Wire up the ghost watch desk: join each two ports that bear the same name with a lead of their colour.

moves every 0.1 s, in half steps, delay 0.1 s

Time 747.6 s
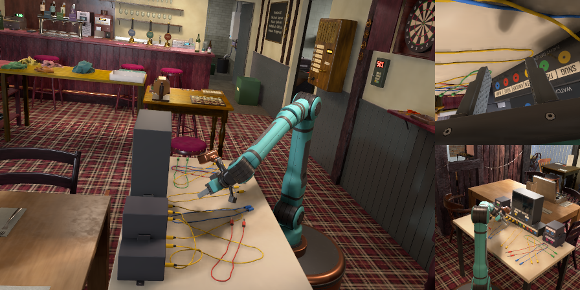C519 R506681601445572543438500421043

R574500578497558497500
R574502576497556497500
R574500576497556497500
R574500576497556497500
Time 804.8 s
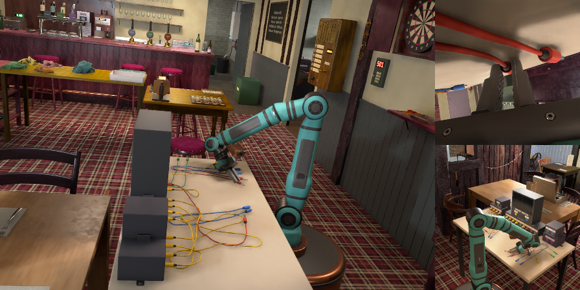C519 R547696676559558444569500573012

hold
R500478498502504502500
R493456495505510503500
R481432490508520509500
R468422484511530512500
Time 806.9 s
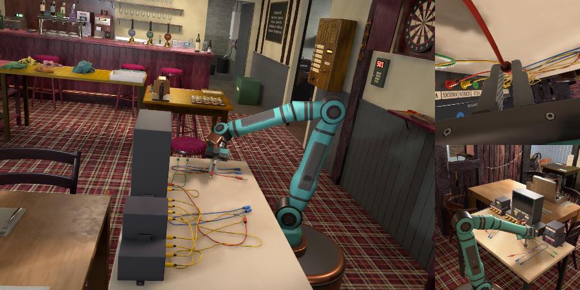C519 R512682660482567428597499475012

R438500477500556502500
R440500476500556502500
R440500476500556502500
R440498476500556502500
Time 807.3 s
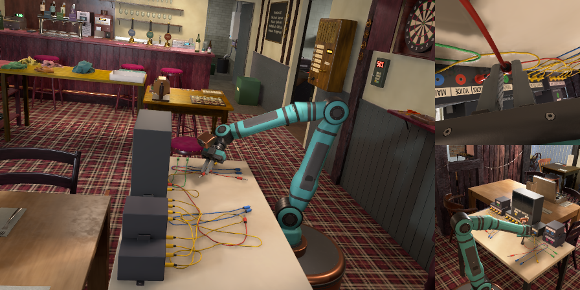C519 R502682657463567436586499449012

R440498476500554502500
R440498476500554502500
R440498478500554502500
R440500478500554502500
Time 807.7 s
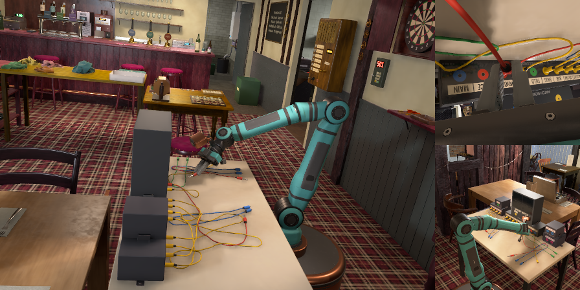C519 R493682653447567449569499427012

R444498477500554502500
R446498477500550502500
R453498479499544504500
R459498482499538506500
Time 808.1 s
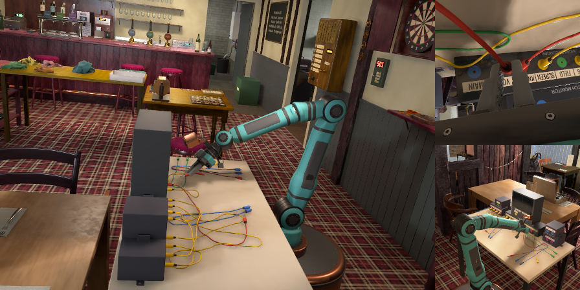C519 R486682650436568464549499413012

R468498486497532507500
R473496487498528509500
R476500491498524509500
R479504490498520509500
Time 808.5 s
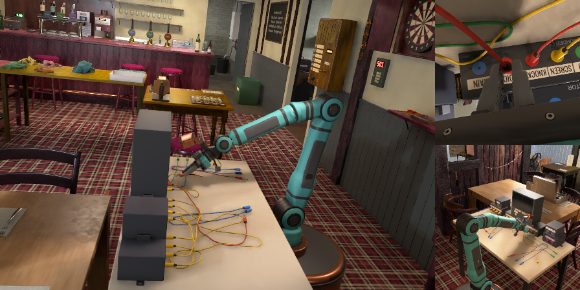C519 R479682648428565477531500405012

R484506493498518509500
R486508493498514509500
R489508494498514509500
R489510494498514509500
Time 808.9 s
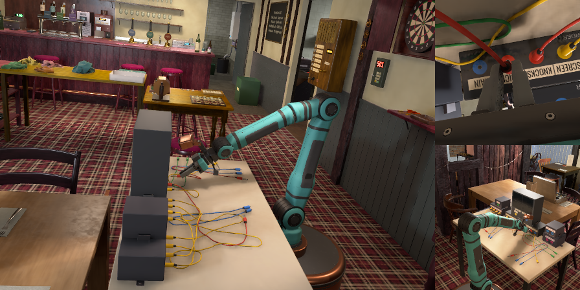C519 R476684647423562483522500402012

R489518494498512509500
R487530495497510507500
R489532496
hold
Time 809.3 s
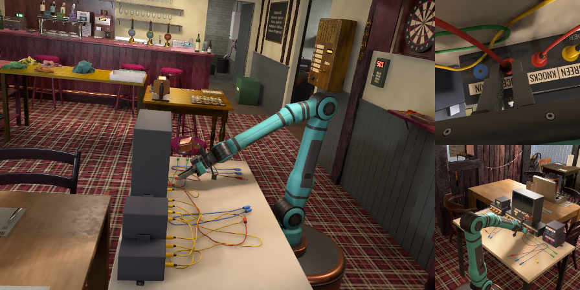C519 R474687646420559487516500401012

hold
hold
hold
hold
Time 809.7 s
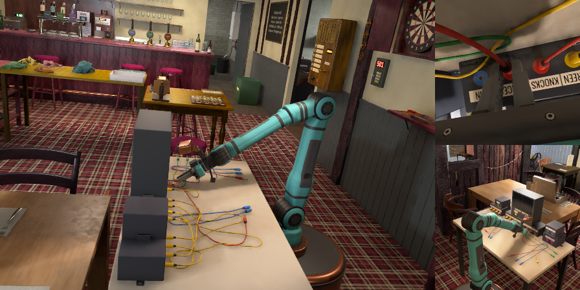C519 R474689646420558488515500401012

R496498501
R490498500500502500500
R484498499
R482498500
R479496498
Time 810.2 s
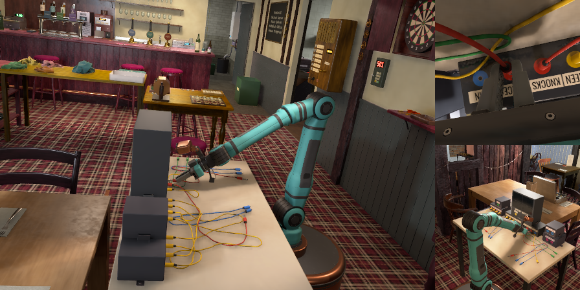C519 R472690645420559488514500401012

R479496498500500502500
R483498497
hold
hold
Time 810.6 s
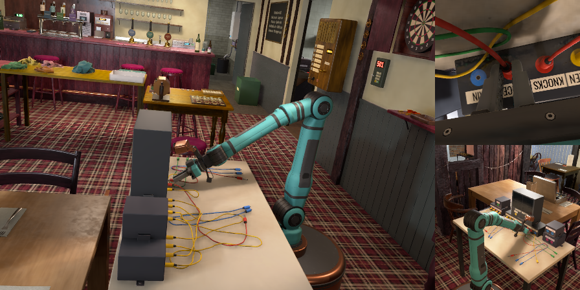C519 R469689645419558489514500401012

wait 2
R491498498
R483498497
R477498497
R473496498498500502500
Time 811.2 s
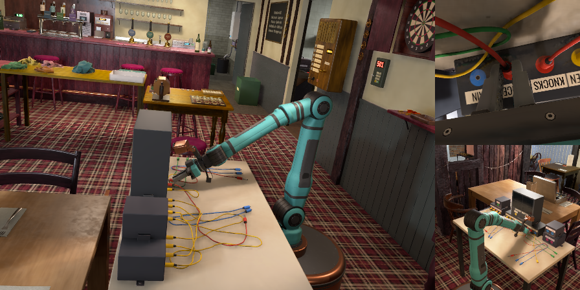C519 R468689645419558489513500401012

R467496497499500504500
R462496496
R464496495499500506500
R462496496
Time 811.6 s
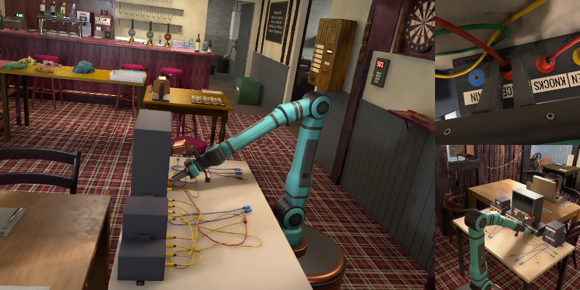C519 R467689645419558489513500401012

hold
hold
hold
hold
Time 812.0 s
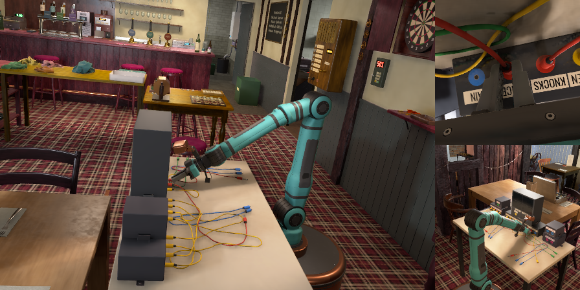C519 R467689645419558490513501401012

hold
R471490498498500502500
R477484499498500500500
hold
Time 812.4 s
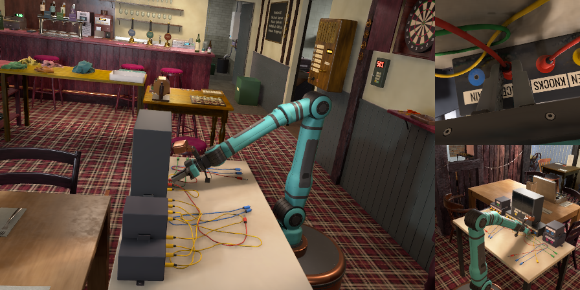C519 R467689645419558490513501401012

R494484501498500502500
hold
hold
hold
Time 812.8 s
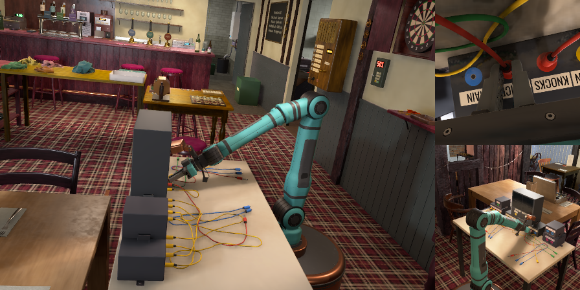C519 R464689645420559489513500401012

hold
hold
R500492502500500502500
R506498501500500500500
R508498500
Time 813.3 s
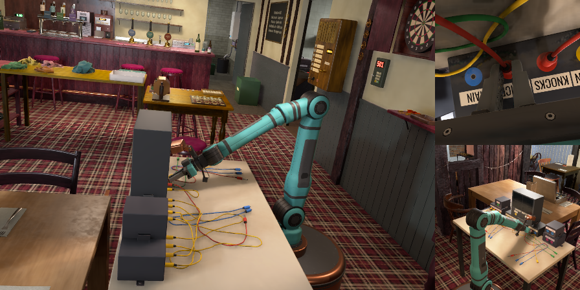C519 R464689645420558489513500401012

hold
hold
hold
hold
R504498501500500500522
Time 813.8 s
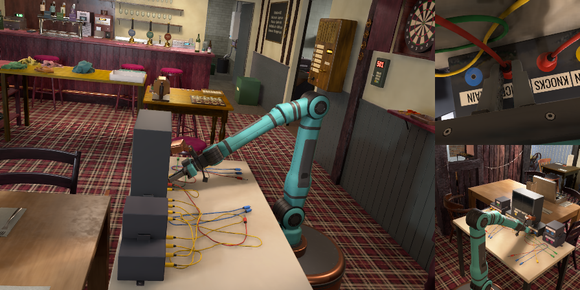C519 R465689645419558489513500401012

R502498500
hold
R502496502
R513482505500504498500
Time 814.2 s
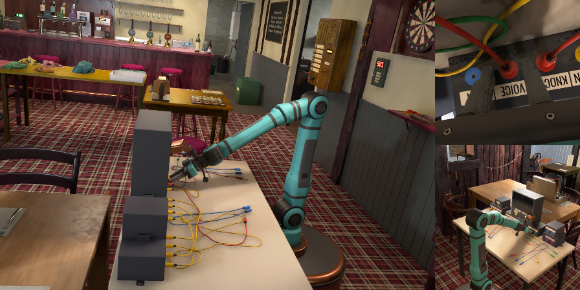C519 R465689645419558489513500401034

R529464510501508496500
R541452520500520490500
R549452526501530484500
R552462534500542482500
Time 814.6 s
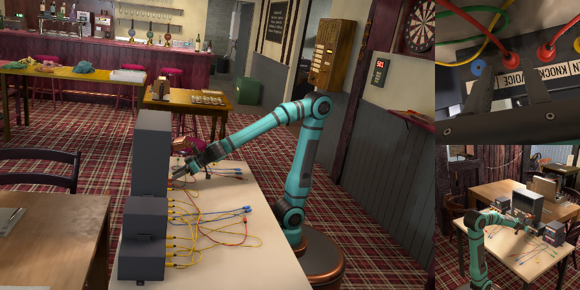C519 R468686646420560492510500400034

R553474538500548482500
R556486541499552486500
R556492543498554490500
R554496544499556494500
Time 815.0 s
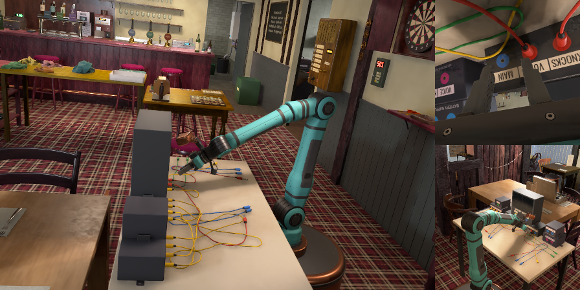C519 R476681652427567512484500401034

R554496544499556496500
R554498544500556498500
R555500546500556498500
R557500545499556496500
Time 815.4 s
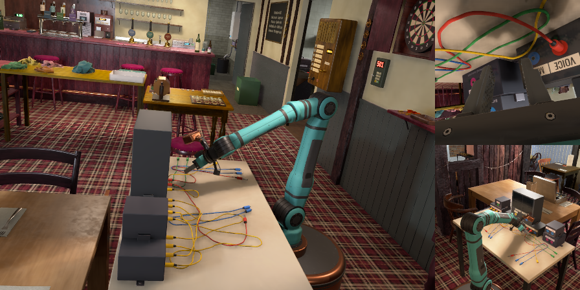C519 R484681658435569531457499410034

R557500545499556496500
R556500543499556496500
R556500543499556496500
R556500543499556496500
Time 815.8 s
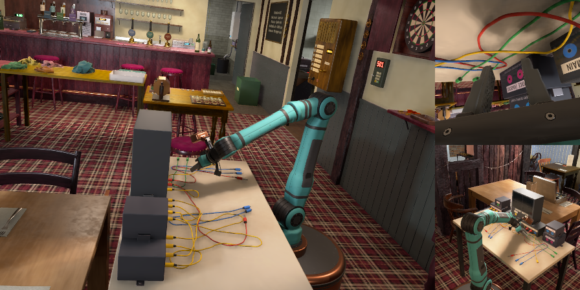C519 R493681665447571547433499426034

R556500543497556497500
R557500545497556497500
R557500545498556498500
R557500545498556498500
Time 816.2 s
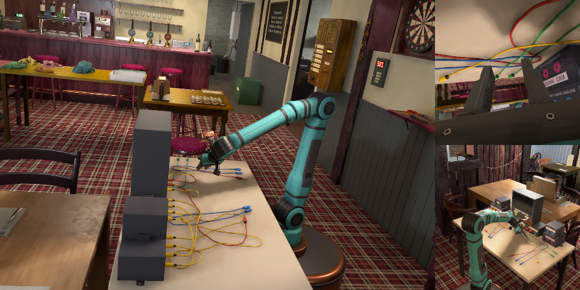C519 R500681670461572558417499445034

R556500543498556498500
R558500543498556498500
R558502543498556498500
R558500543498556498500
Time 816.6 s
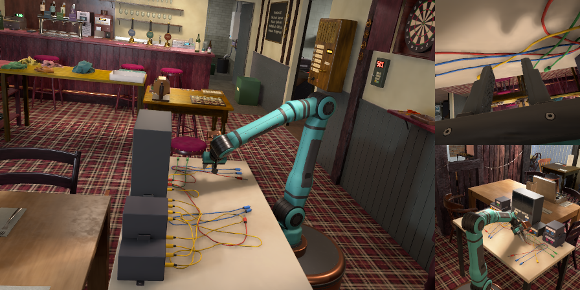C519 R508682677480573565404499471034

R558500543496556499500
R558500541496556499500
R558500541496556499500
R558500541498556498500
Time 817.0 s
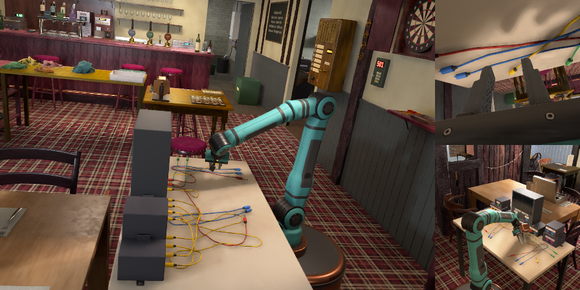C519 R518682684501575566400499503034

R558500541498556498500
R558500541496556501500
R558500541496556501500
R558500541496556501500
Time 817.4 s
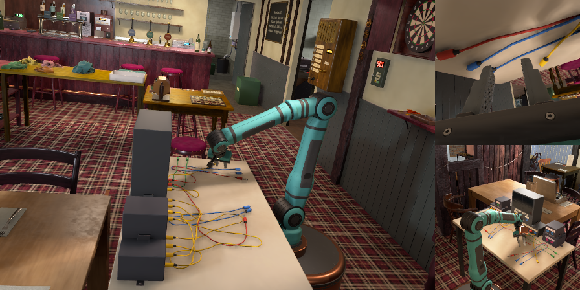C519 R526683690520576562405500531034

R557500539498556500500
R557500539498554500500
R557500537498554500500
R557500537496554501500
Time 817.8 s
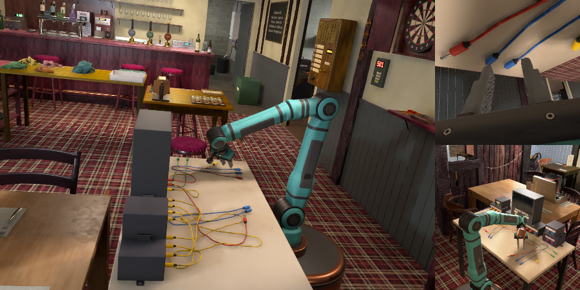C519 R535683696536577552418500557034

R555500535497552503500
R546500531498544502500
R538498525498536502500
R524498515
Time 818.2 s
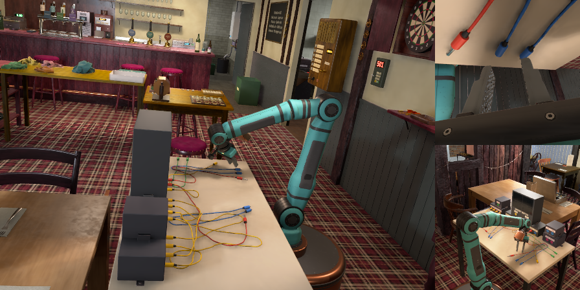C519 R542683701547579540435500576034

R514498507500512500500
R507498503
hold
hold
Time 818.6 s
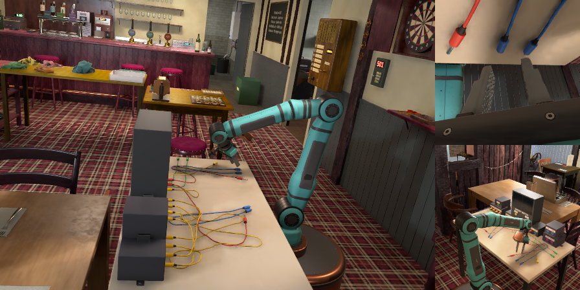C519 R544683702550579536441500581034

R507506503503500495503
R512514508508498490500
R521526512513496483500
R528536515519496475500
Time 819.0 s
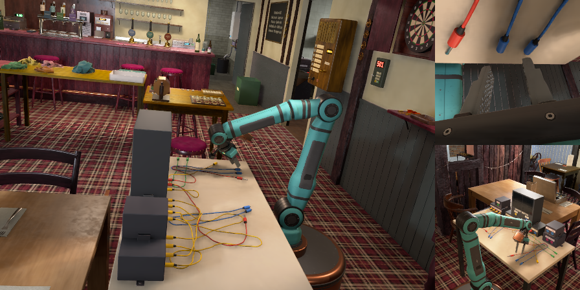C519 R545684703552577538441500581037

R532544516521494473500
R530550516522494471500
R523550511519496475500
R514546507515498483500
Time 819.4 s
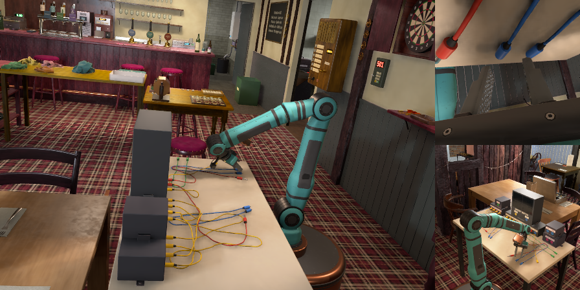C519 R549691705560564547439500579037

R507532505
hold
R504506501502500498500
hold
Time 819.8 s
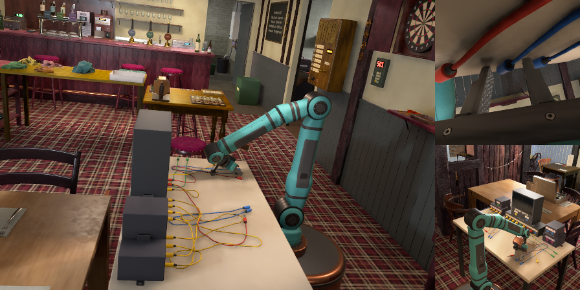C519 R550696706564558550438500579037

hold
hold
R500498500500500500463
hold
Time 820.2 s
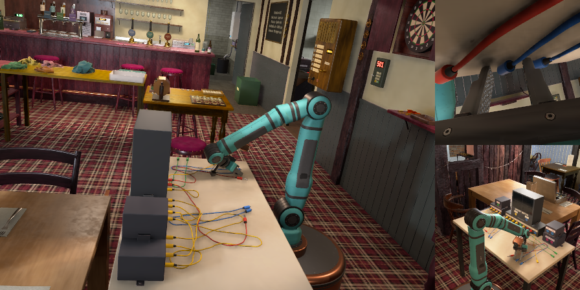C519 R551696706564558550438500579036

hold
hold
hold
hold
R500478498498496502500
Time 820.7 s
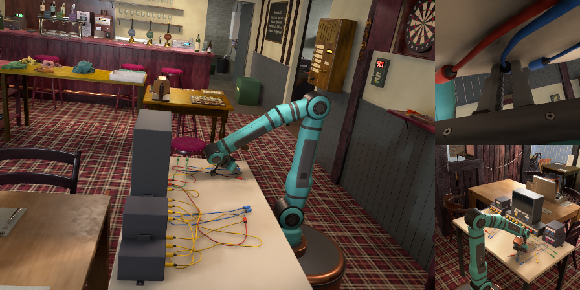C519 R550696706564558551438500579011

R493456495495492505500
R481432488492480510500
R468420482488468513500
R456430475488458513500
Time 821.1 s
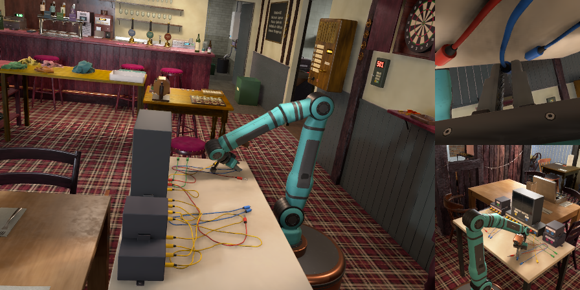C519 R549690705560561552434500575011

R449446472490452510500
R442466469493448506500
R440482468497446503500
R438490466498444502500
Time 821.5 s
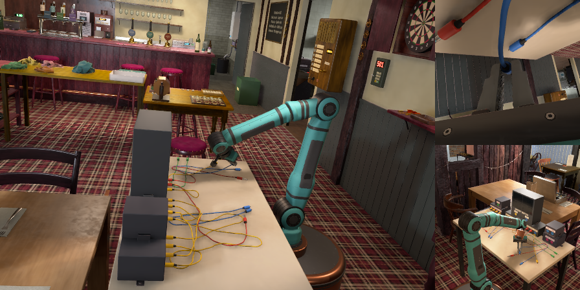C519 R541682701543566561418500557011

R440496466498444500500
R440498466498444500500
R440498466498444500500
R438498466500444502500
